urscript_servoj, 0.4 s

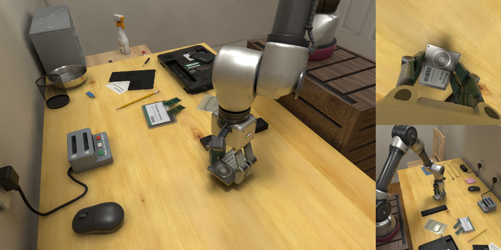R joints -40 42 112 0 26 21, 701 201 43, 1 1 -100, 34 -94 0, 69. Camera 928 559 515, -26 -73 -64, -93 38 -5
servoj([-0.7009, 0.7279, 1.9541, -0.0022, 0.4488, 0.3585])
rq_move(97)

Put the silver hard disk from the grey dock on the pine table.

servoj([-0.7381, 0.7238, 2.0309, 0.0019, 0.3778, 0.3917])
rq_move(120)
